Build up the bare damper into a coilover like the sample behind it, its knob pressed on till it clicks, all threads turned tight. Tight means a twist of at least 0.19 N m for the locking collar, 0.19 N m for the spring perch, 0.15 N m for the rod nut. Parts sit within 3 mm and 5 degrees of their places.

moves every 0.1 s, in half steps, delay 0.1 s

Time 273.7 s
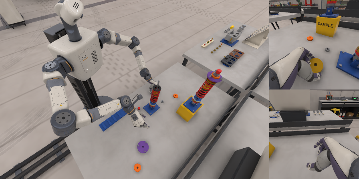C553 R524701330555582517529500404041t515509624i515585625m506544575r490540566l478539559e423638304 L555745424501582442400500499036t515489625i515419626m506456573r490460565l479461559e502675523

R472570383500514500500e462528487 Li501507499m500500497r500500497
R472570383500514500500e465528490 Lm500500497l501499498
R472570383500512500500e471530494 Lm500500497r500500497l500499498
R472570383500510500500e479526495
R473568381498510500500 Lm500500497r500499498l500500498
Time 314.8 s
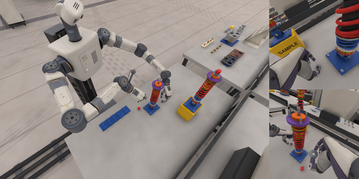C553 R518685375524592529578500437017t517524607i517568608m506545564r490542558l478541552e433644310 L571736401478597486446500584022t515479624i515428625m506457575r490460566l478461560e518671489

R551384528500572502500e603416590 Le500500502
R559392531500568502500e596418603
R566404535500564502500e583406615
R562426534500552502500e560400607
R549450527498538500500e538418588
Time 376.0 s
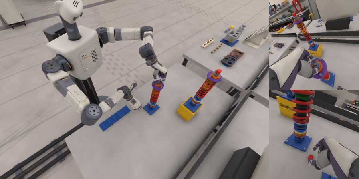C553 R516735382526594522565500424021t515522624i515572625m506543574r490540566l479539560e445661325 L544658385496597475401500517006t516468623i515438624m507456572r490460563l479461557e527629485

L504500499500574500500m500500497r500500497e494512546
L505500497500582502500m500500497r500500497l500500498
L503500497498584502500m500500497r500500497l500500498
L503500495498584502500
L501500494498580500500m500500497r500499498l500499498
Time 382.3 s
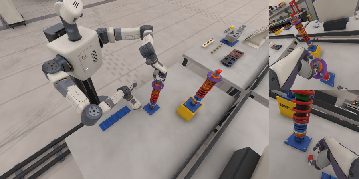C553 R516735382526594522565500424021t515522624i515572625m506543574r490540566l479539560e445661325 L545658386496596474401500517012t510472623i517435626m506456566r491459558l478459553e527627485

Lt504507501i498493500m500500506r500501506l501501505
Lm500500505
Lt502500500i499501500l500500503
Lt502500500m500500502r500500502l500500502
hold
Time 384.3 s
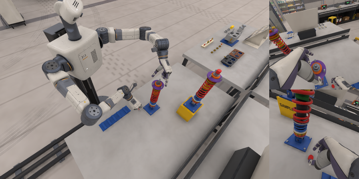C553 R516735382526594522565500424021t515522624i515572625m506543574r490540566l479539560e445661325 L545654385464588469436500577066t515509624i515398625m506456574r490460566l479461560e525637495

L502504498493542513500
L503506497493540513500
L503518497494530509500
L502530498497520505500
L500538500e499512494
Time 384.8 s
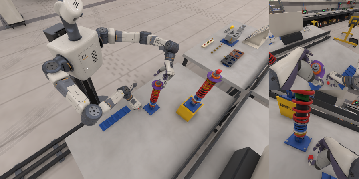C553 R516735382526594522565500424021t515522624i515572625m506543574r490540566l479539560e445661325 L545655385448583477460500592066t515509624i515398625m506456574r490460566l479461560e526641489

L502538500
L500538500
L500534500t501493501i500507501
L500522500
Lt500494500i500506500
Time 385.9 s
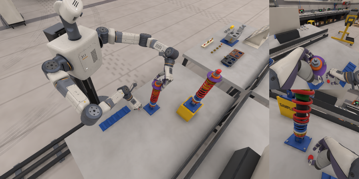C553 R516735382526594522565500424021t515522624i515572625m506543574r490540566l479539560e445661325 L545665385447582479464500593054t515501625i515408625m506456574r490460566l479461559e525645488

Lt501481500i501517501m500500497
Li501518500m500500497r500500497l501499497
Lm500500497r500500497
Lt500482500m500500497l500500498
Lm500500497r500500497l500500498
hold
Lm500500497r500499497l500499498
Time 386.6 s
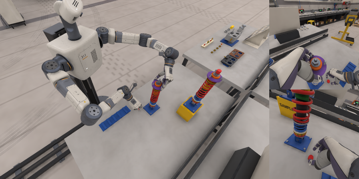C553 R516735382526594522565500424021t515522624i515572625m506543574r490540566l479539560e445661325 L545665385447582479464500593052t515499625i515408625m506456567r490460560l479460554e525645488

L500500500500498500500
L500500502500492500500
L500500502500486500500m500499498r500499498l500499498
L500500502500478500500
L498500502500478500500
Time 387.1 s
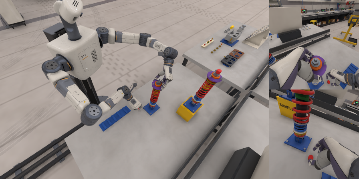C553 R516735382526594522565500424021t515522624i515572625m506543574r490540566l479539560e445661325 L545665385448582476458500591052t515499625i515408625m506456564r490459557l478459551e525645490

L497500503500480500500t501482500r500498499
L500500502500488500500t500491501i500509501r500499500
Lt500501500i500501500r500501500
Lt500502500i500498500
Lt500504500i500496500
Lt500508500i500491500m500501503r500501502l500501501
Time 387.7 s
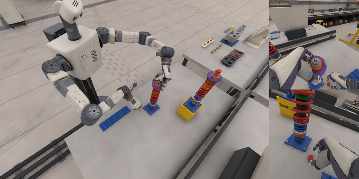C553 R516735382526594522565500424021t515522624i515572625m506543574r490540566l479539560e445661325 L545665385451582470448500585056t515501625i515406625m506455563r490459556l478458551e524645495

Lm500501507r500501504l500501503
Lt500504500m500502507r500501507l501502506
Lm500500506l501500504
Lm500500505l500500502
Lr500500502l500500502
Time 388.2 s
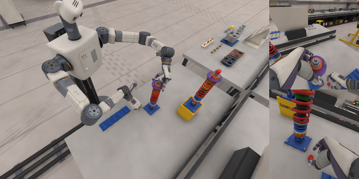C553 R516735382526594522565500424021t515522624i515572625m506543574r490540566l479539560e445661325 L545665386451582470448500585066t515509624i515398625m506457571r490460563l479460556e524645495

Lr500500502
hold
Lr500500502l500500502
L498496500t500499500i500501500
L500480500
L500462500t500494500i500507500l501501501
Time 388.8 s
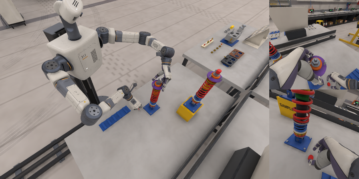C553 R516735382526594522565500424021t515522624i515572625m506543574r490540566l479539560e445661325 L545665385451582470448500585065t515508624i515399625m506457574r490460566l478460559e524645495

L500448500500496498500t500487500i500514500
L498446500502492498500t500488500i500513500
L498460502503484495500t500488500i500513500r500499500
L498480502506478493500t500487500i500513500e498474518
L498496502506474491500t500487500i500513500e497476522
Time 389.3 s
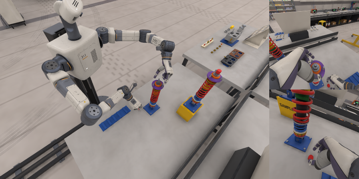C553 R516735382526594522565500424021t515522624i515572625m506543574r490540566l479539560e445661325 L545655385455584468442500581040t515492624i515417625m506457574r490460566l479461560e525640495

L498500502508474492500t500489500i500511500
L498500502508474492500t500491500i500505500
L498498500508476492500t501500500i500503500
L498500500508476492500t501487497i502516496m500500498r500500498l500499498
L498500500508476492500t500497499i500504499m500499500r499500500l500499500
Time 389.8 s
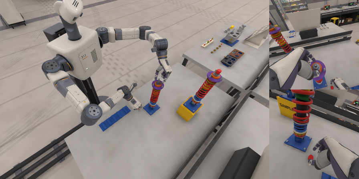C553 R516735382526594522565500424021t515522624i515572625m506543574r490540566l479539560e445661325 L545654386469588465426500567021t515479624i515430625m506457574r490460566l479461560e525635498

L496500499510474494500t501483496i502515496m500500498r500500498l500500498
L496500499510474494500t500504501i499492502m500500502r500500501l500500501
L496498499510474494500
L498500500510476494500l500500501
L498500500510476494500
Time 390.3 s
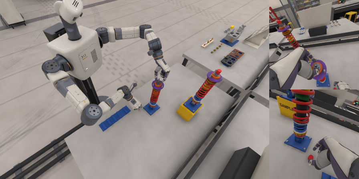C553 R516735382526594522565500424021t515522624i515572625m506543574r490540566l479539560e445661325 L545654386481592466413500549015t515474624i516432625m507457574r490460566l479461559e525631496

L498500500511474496500
L497498497511474496500e504478474
L497500497511474496500
L497504497511476496500
L498506500509478496500
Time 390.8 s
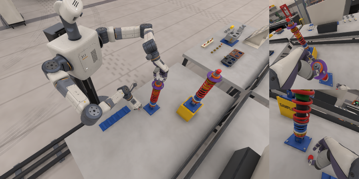C553 R516735382526594522565500424021t515522624i515572625m506543574r490540566l479539560e445661325 L544655385492596472404500528018t515476624i515431625m507457575r490460566l479461559e526626488

L500514500507484497500
L500518500t500496500i500504500
L500514500
L500506500t500496500i500504500
L500502500t500497500i500504500
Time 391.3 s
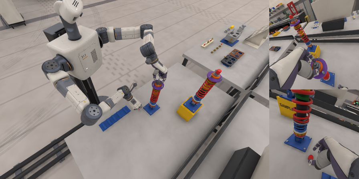C553 R516735382526594522565500424021t515522624i515572625m506543574r490540566l479539560e445661325 L545657386495597475402501521012t515472624i515435625m507457575r490460566l479461559e527626486

Lt500497500i500504500
Lt499497500i500504500
Lt500499500i500499500
Lt501487496i502514495m500500498r500500499l500500499
Lt503473490i505528488m500500497r500500497l500500497
Lt504463482i507537480m500500497l501500497
Lm500500497r500500497
Lm500500497r500500497l501499498
L500500500500502500500i507536481m500500497l501499498
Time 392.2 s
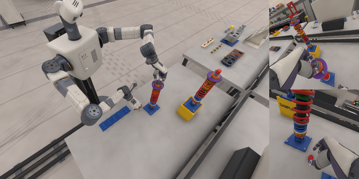C553 R516735382526594522565500424021t515522624i515572625m506543574r490540566l479539560e445661325 L545658385495597475402500521006t515468623i516438625m507456571r490460563l479461556e527626486

L500500500500518500500t505464483m500500497r500500497l500500498
L502500498500536500500m500500497r500500497l500500498
L502500498500560502500e496508536
L502500498500578502500m500500497r500499497l500499498
L503500497500588500500
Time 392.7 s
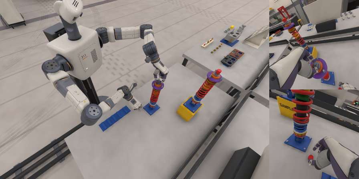C553 R516735382526594522565500424021t515522624i515572625m506543574r490540566l479539560e445660325 L545658385489597477409500542006t516468624i515438625m507456567r490460559l479460553e526627489

L503500497500592500500i508537480m500500497l500499498
L501500496500592500500m500499498r499499499
L501500494500592500500
L499500494500592500500
L497500495500594500500t502464482r500498499
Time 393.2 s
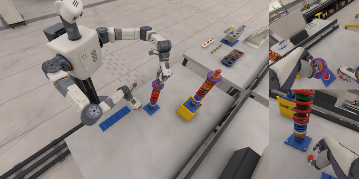C553 R516735382526594522565500424021t515522624i515572625m506543574r490540566l479539560e445660325 L545658385476597490461500592006t518468624i515438625m507455563r490458556l478459551e526632489

L495500495500594500500
L495498495500594500500
L495498497500594500500t499464482
L492498498500592500500
L492498498502576500500
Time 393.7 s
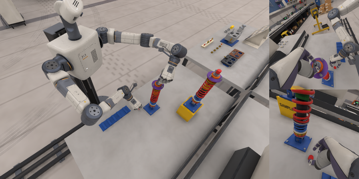C553 R516735382526594522565500424021t515522624i515572625m506543574r490540566l479539560e445660325 L545658384476597510543501590007t521468624i515439625m507455563r490457556l478459551e525633462

L492498500502558498500t495464482
L493498503502534498500
hold
hold
Lt492463482
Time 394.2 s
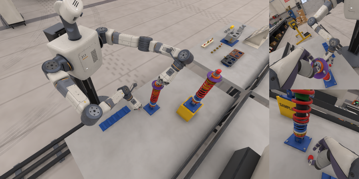C553 R516735382526594522565500424021t515522624i515572625m506543574r490540566l479539560e445660325 L545658384481597516570502571007t523469624i515439625m507455563r490457556l478459551e522629450

hold
Lt495480493i504519492
Lt501500500i500501500
Lt500502500i500498500
Lt500504500i500496500
Lt498508500i500492500m500500502r500501502l500501501
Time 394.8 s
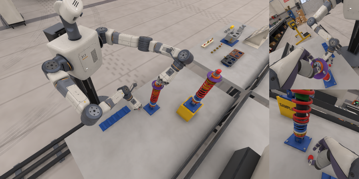C553 R516735382526594522565500424021t515522624i515572625m506543574r490540566l479539560e445660325 L545658384481597517571501571011t523472624i515436625m507455563r490457556l478459551e522629450

Lt495508500i500491500m500500504r500504504l500502505
Lt494504500i500495500m500500506r500501505l500501504
Lt495501500m499500506r500501503
Lt497499500m499500506r500499504l501500502
Lt498499500m500501505
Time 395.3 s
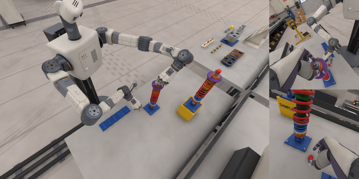C553 R516735382526594522565500424021t515522624i515572625m506543574r490540566l479539560e445660325 L545658385481597518571500571021t517478624i515429625m506455570r490459561l478460555e522629450

Lm500500502r500499503l500500502
L500500500t499500500m500500501r500500502l500500502
Lm500500501
R500504500 L500496502500496500500r500501501l500500502
R500520500 L500486502500480500500r500501501e512496531
R498540502 L502472502500462500500r500501501l501500501e519492555
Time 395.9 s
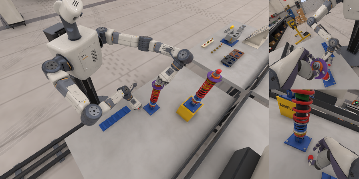C553 R516735382526594522565500424021t515522624i515572625m506543574r490540566l479539560e445661325 L544657385481597518569500572020t515478624i515428625m506456574r490459565l478460559e522629450

R498550502 L505462505500444500500l501501501
R500542502t500506500i500496500 L507458506500434502500
R500528500 L508466508501430504500
R500510500500500500500i500496500 L511470506502428509500
Rt500505500i500496500 L515476507502428509500
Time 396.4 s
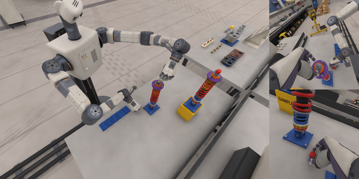C553 R516744382526594522565499424015t515527624i516569625m506543574r490540566l479539560e444666328 L546649385474596508527500596020t515478624i515428625m506456574r490460566l479461560e526628467

Rt500504500 L514480511500428510500e504494575
Rt500504500i500496500 L509492524497430512500
Rt499500500i499500500 L505504542497430514500
Rt500504499i500496499m500500499r500500499l500500499 L498524563495430515500
Rt501508498i501492498m500500497r500500497l500500497 L497536579492430517500
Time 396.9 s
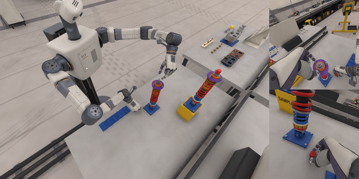C553 R515744382526594522565500424011t515529625i515567625m506543574r490540566l479539560e444666328 L548646391465593488468500595020t515478624i515428625m506456574r490460566l479461560e527629487

Rt501511497i501489497l501500497 L492546590490430516500
Rm500500497r500500497l501501497 L487548595488432516500
Rt501511497i502489497m500500497r500500497l501501497 L485552595486432515500
Rm500500497r500500497 L484550593484434515500
Rm500500497r500500497l500500498 L486540575485448511500
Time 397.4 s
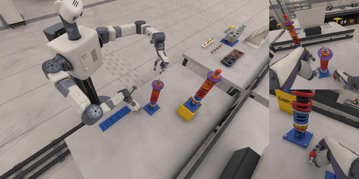C553 R515744382526594522565500424008t515531624i515565625m506543570r490540562l479540555e444666328 L546658412469586459421501561020t515478624i515428625m506456574r490460566l479461560e516634520

Rm500500497r500501497l500500498 L490530553490462508500
L496516528495478503500
Ri501489497m500500497r500501498l500501498
hold
hold
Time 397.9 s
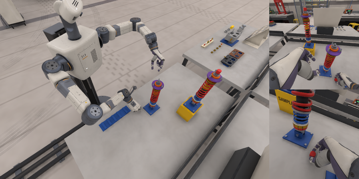C553 R515744382526594522565500424008t515531624i516565625m506544565r490541558l478541552e444666328 L544662421477582448409501541020t515478624i515428625m506456574r490460566l479461560e506635535

Rm500501498r500501499l500501499
R500488500
R503466497
R506440491m500501499r499501499e504466482
R507422485500502500500e505450477 Le500494500
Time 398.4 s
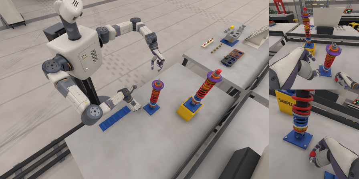C553 R516740382526594522565500424009t515531624i515565625m506545563r490542557l478542551e444665327 L544662421477582448409500541020t515478624i515428625m506456574r490460566l479461560e506635534

R511402480e504438472
R517384471500504500500e499428469 L500500500
R519368467e495422468
R522360466500504500500e494418472
R523360470e495418478
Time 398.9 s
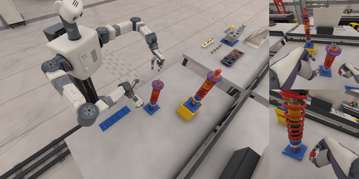C553 R520710375527594521563499422009t515531624i515565625m506545562r490542556l478542551e444646319 L544662421477582448409500541020t515478624i515428625m506456574r490460566l479461560e506635534

R526358473500504502500e499418487
R529356480e500420492
R532356486500504500500e502422500
R536358494500504500500e508426510
R539358507500504500500e519428525
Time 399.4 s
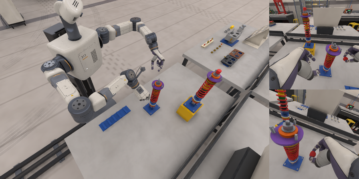C553 R526679370527594521561500421009t515531624i515565625m506545562r490542556l478542551e443630317 L544662421477582448409500541020t515478624i515428625m506456574r490460566l479461560e506635534

R546368524500504500500e530432539
R552380544500504500500e544440559
R549408556e547454566
R539442554500502500500e539466558
R524472538
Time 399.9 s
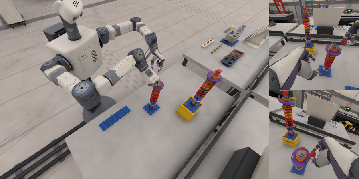C553 R537651379527594520559500419009t515531624i515565625m506545562r490542556l478542551e451615327 L544662421477582448409500541020t515478624i515428625m506456574r490460566l479461560e506635534

R511490517
hold
hold
hold
R516500512
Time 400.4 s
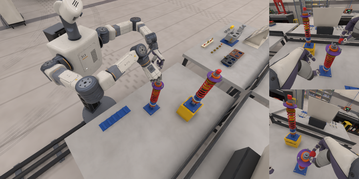C553 R539648382528594520558500419009t515531624i515565625m506545562r490542556l478542551e454612333 L544662420477582448409500541020t515478624i515428625m506456574r490460566l479461560e506634534

R528500521
R528510521
R516520512
R505524503
R502518500
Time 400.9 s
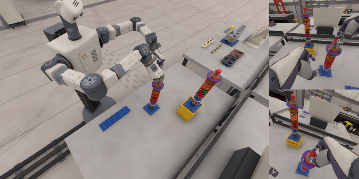C553 R544651386527594520558500419009t515531624i515565625m506545562r490542556l478542551e458614337 L544662421477582448409500541020t515478624i515428625m506456574r490460566l479461560e506634534

R500510500
R500504500
hold
hold
hold
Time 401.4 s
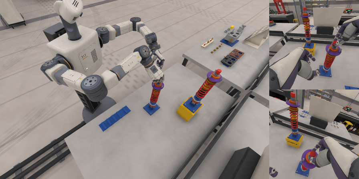C553 R544653385528594520558500419009t515531624i515565625m506545562r490542556l478542551e458615337 L544662421477582448409500541020t515478624i515428625m506456574r490460566l479461560e506634534

Rt500506499i500495499
Rt500501500i500500501
Rt500498500i500502500
Rt500496500i500504500
Rt500490499i500508499m500499503r500499502l500499501
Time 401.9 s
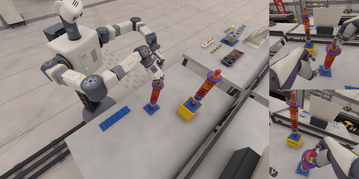C553 R544653385528594520558500419012t515530625i515567626m506545562r490542556l478542551e458615337 L544662421477582448409500541020t515478624i515428625m506456574r490460566l479461560e506634534

Rt500491500m500499506r501497503l500500503
Rt500494500i500503500r500499506l500499503
Rm500500506r500500504l501498506
R502492500497500503500m500500506r500500503
R504476501491500512500m500499505r500500502l500500503
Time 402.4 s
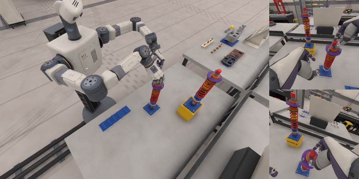C553 R544653385528594520558500419023t515520624i515574625m506544570r490541562l478540556e458615337 L544662421477582448409500541020t515478624i515428625m506456574r490460566l479461560e506634534

R504462501486500519500r500500502l500500502
R503456503485500521500r500500502
R502466502488500516500r500500502
R502482500r500500502
R500496498
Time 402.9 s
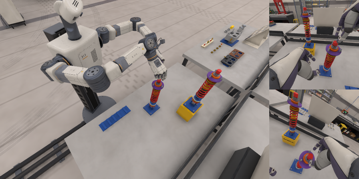C553 R544645385515598510558500419023t515520624i515574625m506543574r490540565l478539559e461609345 L544662421477582448409500541020t515478624i515428625m506456574r490460566l479461560e506634534

hold
hold
hold
Rt515506500i500508500m499500506r500500501
Rt541527492i502534496m498510531r500500517l501499506
Rt551547477i505553485m497553551r496527548l497508531
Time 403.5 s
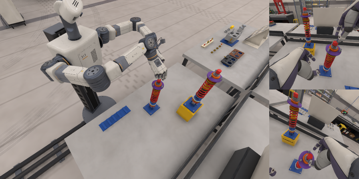C553 R544645385515598510558500419023t518521625i515575625m506543575r490540566l478539559e461608345 L544662421477582448409500541020t515478624i515428625m506456574r490460566l479461560e506634534

R500500500500500502500t535561461i508552477m498597529r493578546l487542544
R500500500t500561455i509533479m500597494r493597514l479576522
Rt488539470i507517486r497575483l483570497
Rt491516486i504508492m501519484r499533480l495538485
Rt493505498r500510491l501511491
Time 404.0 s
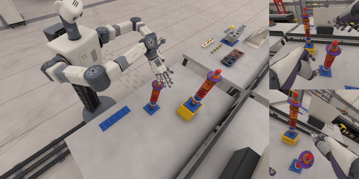C553 R544645385514599510558500419030t561601575i526641600m504651605r483639604l459614594e461608346 L544662421477582448409500541020t515478624i515428625m506456574r490460566l479461560e506634534

R500502500498498498500t495502501m500502498r500504496l501507493
R504514499491490494500r500502498l500505495
R508530500480480487500t498501500e494500489
R515546499469468481500
R518554500462460477500
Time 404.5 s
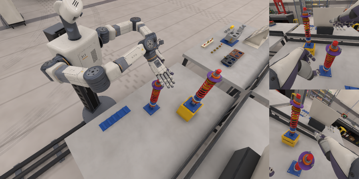C553 R546648385519598503565490425029t556604574i527643597m504654602r482645597l460622585e460609344 L544662421477582448409500541020t515478624i516428625m506456574r490460566l479461560e506635534

R520558500459458474500t499500500
R522558501460458475500
R518560502466464478500t501500500
R514560501475472484500t501500500
R508556502486484491500e505526497
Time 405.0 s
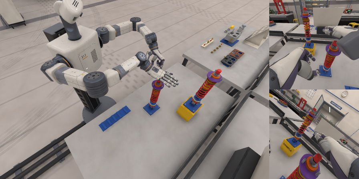C553 R551660384538591483579459455029t555604574i527643597m504654602r482645597l460622585e459613340 L544662421477582448409500541020t515478624i515428625m506456574r490460566l479461560e506635534

R504550501e504518501
R500538500t501500500e505518503
R500530500e504518501
R500522500e504516501
R500528500t499500500e503512503
